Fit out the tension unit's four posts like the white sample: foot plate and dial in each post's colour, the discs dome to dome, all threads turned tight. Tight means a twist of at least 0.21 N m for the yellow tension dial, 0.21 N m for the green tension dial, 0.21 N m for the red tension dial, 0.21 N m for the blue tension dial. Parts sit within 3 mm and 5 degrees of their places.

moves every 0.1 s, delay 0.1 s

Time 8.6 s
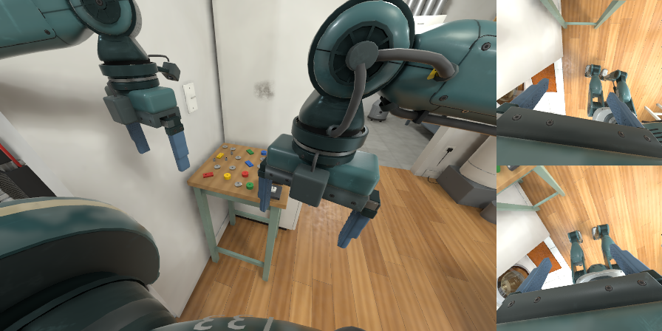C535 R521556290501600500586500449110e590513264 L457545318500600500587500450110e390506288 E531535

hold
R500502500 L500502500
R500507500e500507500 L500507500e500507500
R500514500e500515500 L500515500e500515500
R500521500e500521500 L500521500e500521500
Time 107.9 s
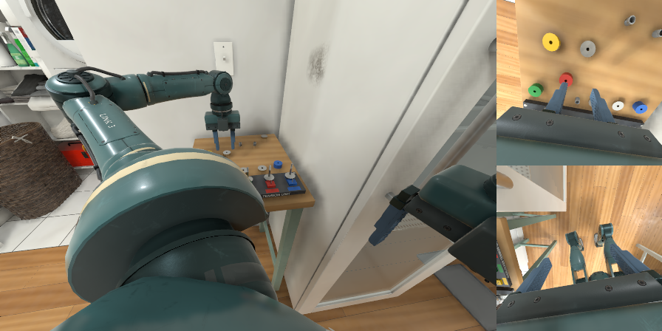C536 R555557272501600500542500409110e597514213 L481580389500600499599501514044e427523337 E565536

L497522532
L498521519
L499512508
hold
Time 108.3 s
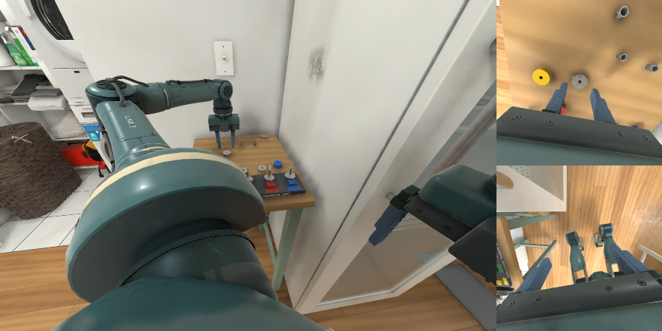C536 R555557272501600500542500409110e597514212 L479588403499600499599501514044e433527344 E565536

L500501500501500500500
hold
L500500500
hold
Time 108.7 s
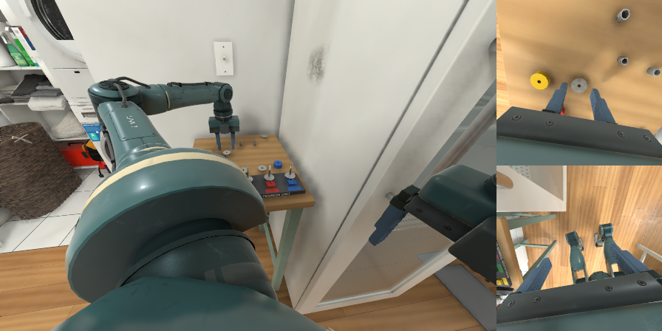C536 R555557272501600500542500409110e597514213 L479589404499600500599501514044e433527345 E565536

hold
L500506500
L500513500
L500516500
L501514500
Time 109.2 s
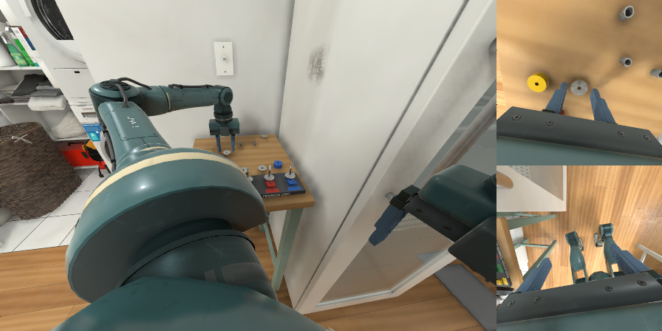C536 R555557272501600500542500409110e597514213 L479593404499600500599501514044e433528345 E565536

L500508500
L500503500
hold
hold
L500500500500500500492
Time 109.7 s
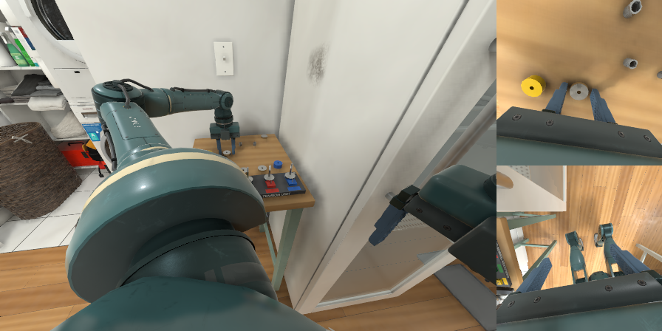C536 R555557272501600500542500409110e597514213 L479596404499600500599501514044e434528345 E565536

hold
L500500500500500500492
hold
L500500500500500500492
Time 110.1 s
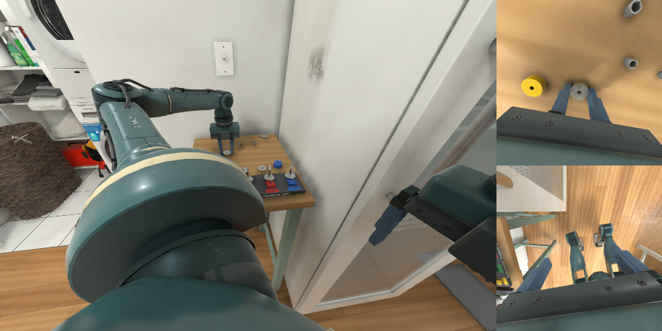C536 R555557272501600500542500409110e597514213 L479596404499600500599501514032e434528345 E565536

hold
L500500500500500500492
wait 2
L500491499
L500482495
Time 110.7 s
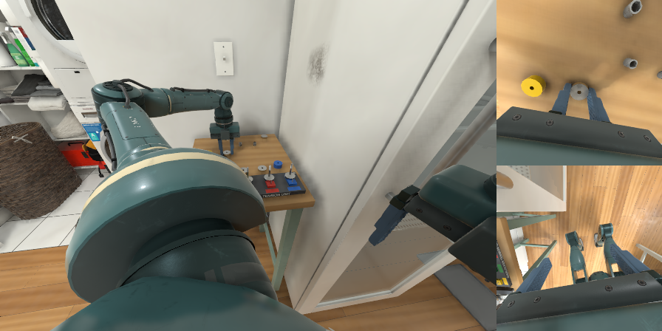C536 R555557272501600500542500409110e597514213 L479595404499600500599501514032e434528345 E565536

L502475485
L503473473
L504474463
L504477457
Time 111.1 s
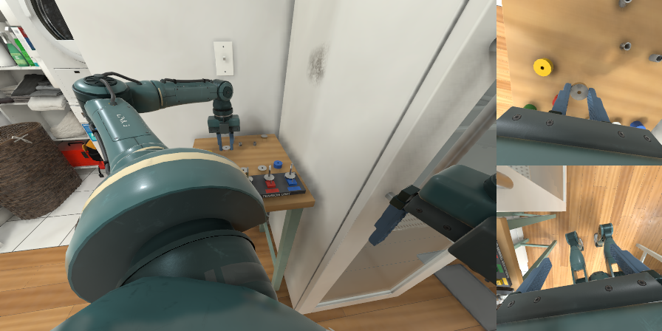C536 R555557272501600500542499409110e597514213 L480585396499600501599501514032e430525341 E565536

L504481454e482492477
L504482452
L504484452
L505485451
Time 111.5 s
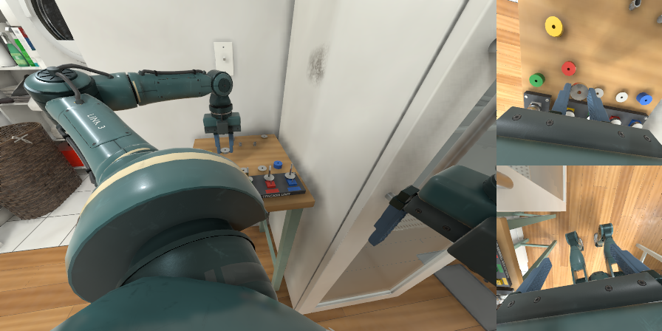C536 R555557272501600500542499409110e597514213 L482577377499600501599500514032e423521332 E565536

L505488452
L504492454
L503498462
L503503474
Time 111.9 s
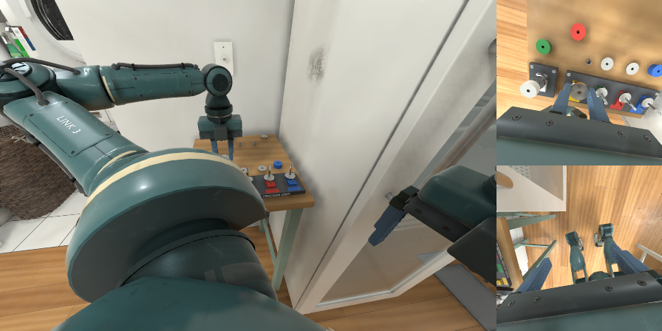C536 R555557272501600500542499409110e597514213 L484573357500600501599500514032e418518322 E565536

L502504487
hold
hold
hold
hold
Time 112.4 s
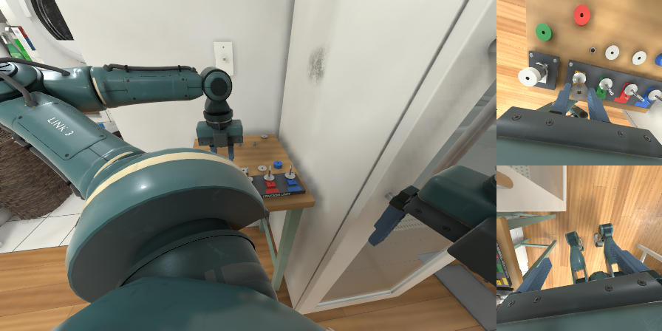C536 R555557272501600500542500409110e597514213 L484574352500600500599500514032e417517319 E565536

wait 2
L500502500
L500504499
L500504499
L500504500
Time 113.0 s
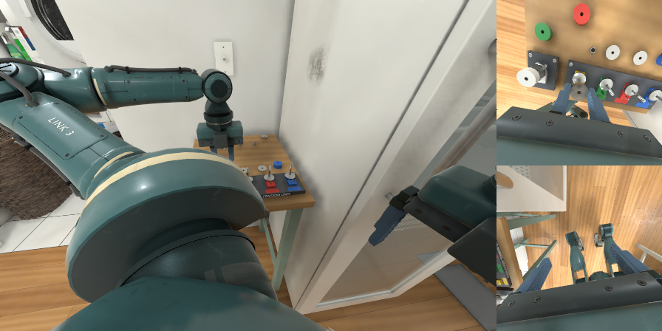C536 R555557272501600500542500409110e597514213 L484575352500600500599500514032e417518319 E565536

L500504500
L500504500
L500504500
L500504500e500504502
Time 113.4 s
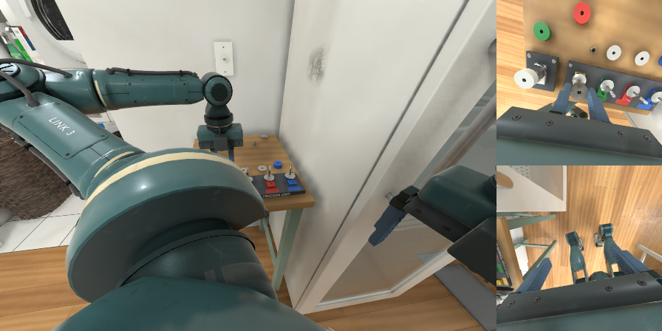C536 R555557272501600500542500409110e597514213 L484576352500600500599500514032e417518319 E565536

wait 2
L500500500
hold
L500501500
L500506500
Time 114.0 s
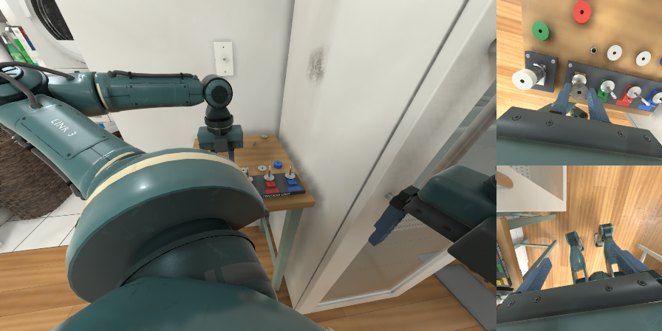C536 R555557272501600500542500409110e597514213 L484577352500600500599500514032e417519320 E565536

L500512500
L500516500
L500517500
L500515500
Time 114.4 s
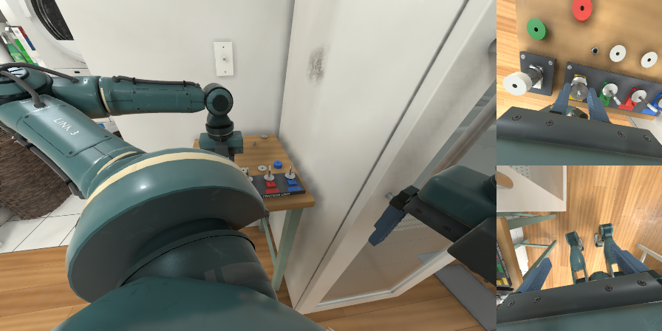C536 R555557272501600500542500409110e597514213 L484583352500600500599500514032e417519320 E565536

L500511500
L500506500
hold
hold
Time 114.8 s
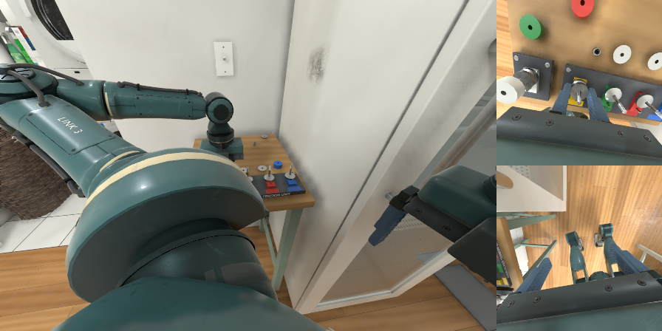C536 R555557272501600500542500409110e597514213 L484587352500600500599500514032e417519321 E565536

hold
L500500500500500500512
hold
hold
hold
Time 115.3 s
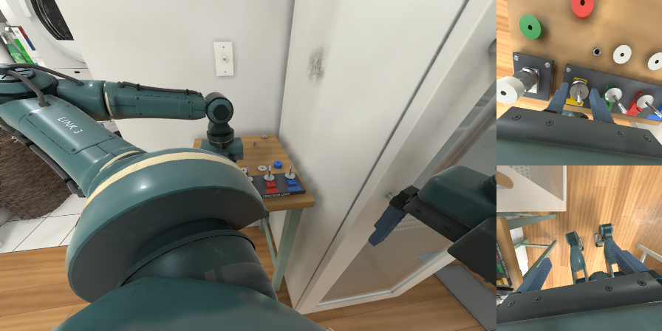C536 R555557272501600500542500409110e597514213 L484587352500600500599500514044e417519321 E565536

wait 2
L500491500
L500482500
L501473501
L503471504
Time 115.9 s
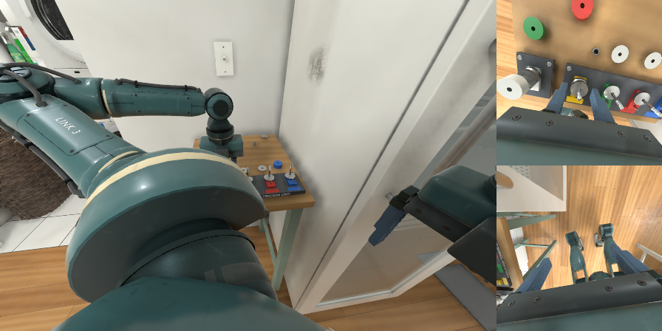C536 R555557272501600500542500409110e597514213 L484583352500600500599500514044e417518320 E565536

L508479512e507502513
L514493521
L520508530
L522518534
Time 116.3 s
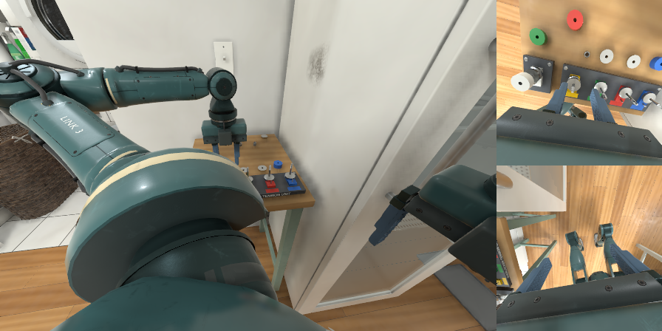C536 R555557272501600500542500409110e597514213 L488574357500600500599500514044e420518325 E565536

L521524533
L519527530
L513526521
L507521511
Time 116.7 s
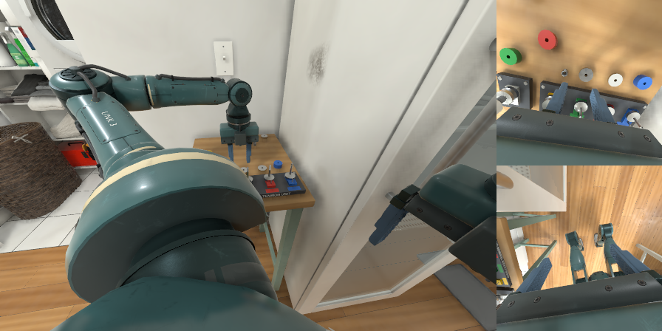C536 R555557272501600500542500409110e597514213 L496583370500600499599501514044e429522338 E565536

L502512503
hold
hold
hold
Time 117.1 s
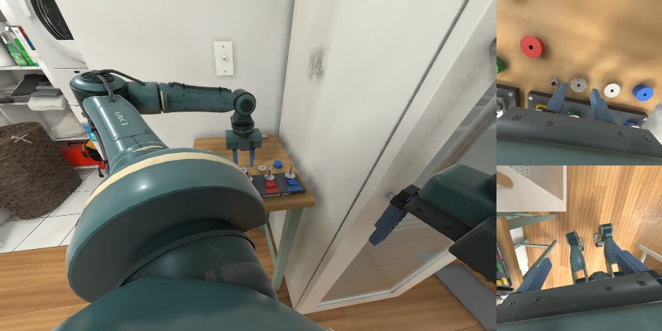C536 R555557272501600500542500409110e597514213 L498589373500600500599500514044e431523341 E565536

hold
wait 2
L500507501
L499513501
L499516501
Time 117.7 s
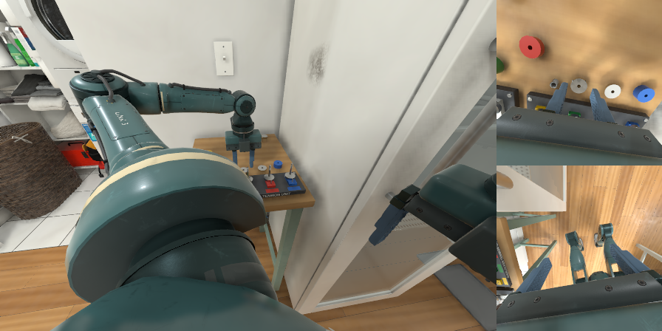C536 R555557272501600500542500409110e597514213 L498591373500600500599500514044e431523341 E565536

L500513500
L500508500
hold
hold
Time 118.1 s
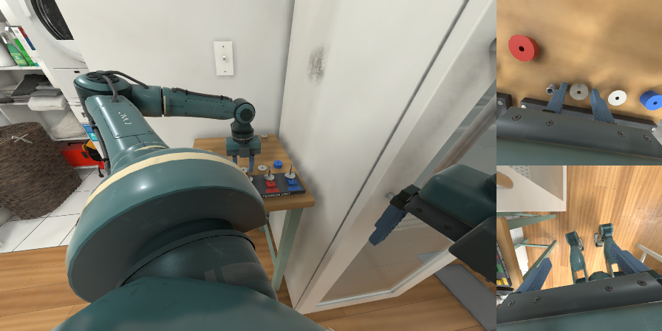C536 R555557272501600500542500409110e597514213 L498595373500600500599500514044e431523342 E565536

L500500500500500500492
hold
L500500500500500500492
L500500500500500500492
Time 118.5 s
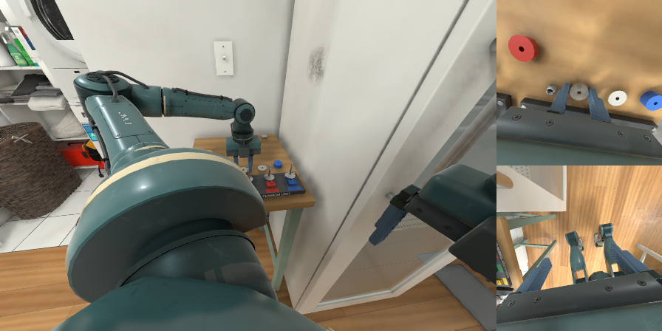C536 R555557272501600500542500409110e597514213 L497595373500600500599500514032e431523342 E565536

L500500500500500500492
hold
L500500500500500500492
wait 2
L500489499
L501477497
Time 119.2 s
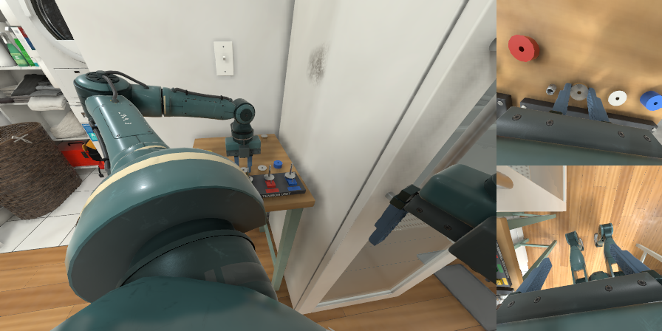C536 R555557272501600500542500409110e597514213 L497595373500600500599500514031e431523342 E565536

L503464489e495499495
L504458480e494500494
L506459471
L507466466
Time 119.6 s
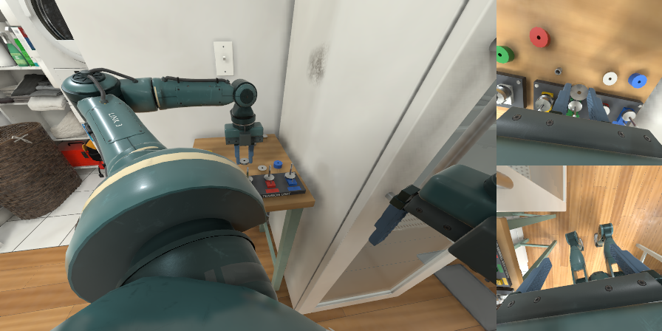C536 R555557272501600500542499409110e597514213 L499580367500600501599500514031e429523339 E565536

L507481468
L505494473
L503501484
hold
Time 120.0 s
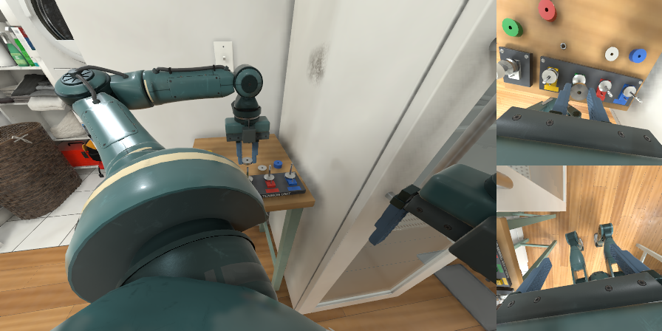C536 R555557272501600500542499409110e597514213 L501573355500600500599500514031e428522338 E565536

hold
hold
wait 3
L501503500
L501505500
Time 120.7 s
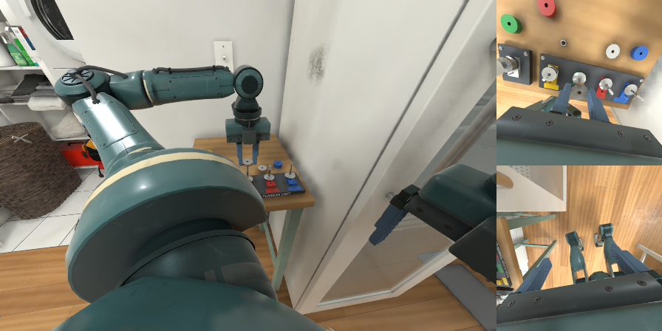C536 R555557272501600500542500409110e597514213 L502573355500600500599500514031e428522338 E565536

L500505500
L500504500
L500504500
L500504500
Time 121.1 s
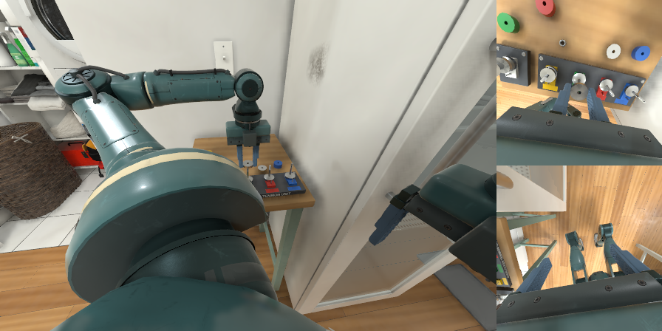C536 R555557272501600500542500409110e597514213 L502575355500600500599500514031e428522338 E565536

L500504500
L500504500
hold
hold
